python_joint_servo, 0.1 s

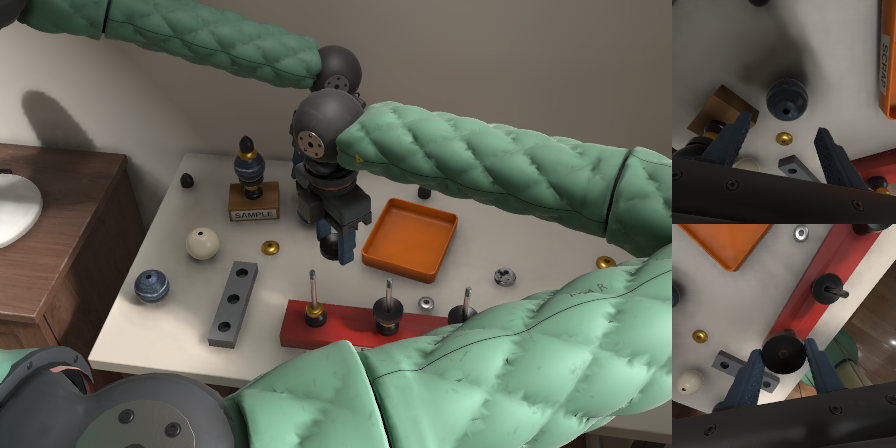R joints 95 58 -102 132 -95 82 -67, 571 -222 178, 0 -1 -100, -63 -78 0, 44. L joints 96 7 -116 80 108 -80 28, 776 -116 86, -20 17 -97, -63 -78 0, 70. Torso joints 718. Base. Camera -78 -430 913, 67 21 -71, 28 -96 -2
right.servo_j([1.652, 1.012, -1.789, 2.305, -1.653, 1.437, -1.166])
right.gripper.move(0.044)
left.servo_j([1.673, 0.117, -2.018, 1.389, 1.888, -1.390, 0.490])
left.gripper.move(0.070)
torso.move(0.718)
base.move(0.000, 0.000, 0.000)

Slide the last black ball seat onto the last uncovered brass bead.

right.servo_j([1.654, 0.995, -1.778, 2.334, -1.641, 1.445, -1.122])
right.gripper.move(0.034)
